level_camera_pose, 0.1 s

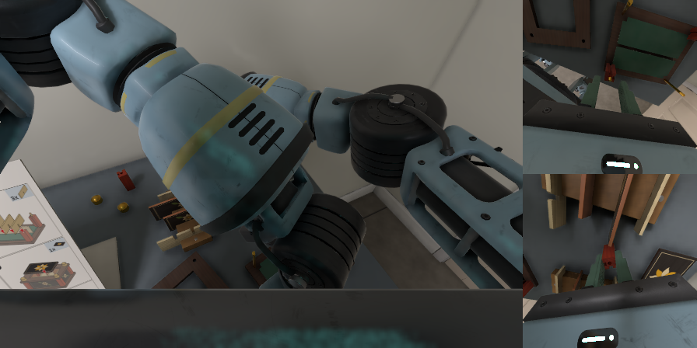R -98 491 388, 0 100 0, -81 0 58, 20. L 54 433 106, 0 100 0, 78 0 62, 34. Base. Head 0 50. Camera 541, 0 76 64, 100 0 0
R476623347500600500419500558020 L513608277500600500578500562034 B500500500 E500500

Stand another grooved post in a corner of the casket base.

R476623347500600500419500558000 L509604280500600501578500562034 E501500
